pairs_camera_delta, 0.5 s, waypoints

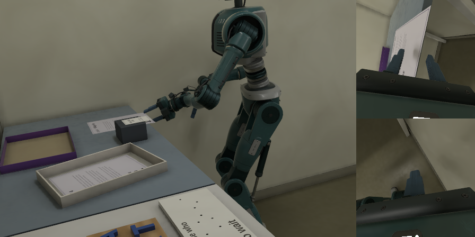R 84 -15 2344, -29 92 27, 0 -28 96, 0. L -145 -12 2028, -89 38 25, 45 80 39, 51. Base. Camera 1385, -9 -95 -29

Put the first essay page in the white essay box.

R: position x=+0 y=+0 z=+0 grip=+1 | L: position x=+0 y=+0 z=+0 rotation rx=+0.0 ry=+0.0 rz=+0.0 grip=-42 | base forward=+0 left=+0 turn_left=+0.0
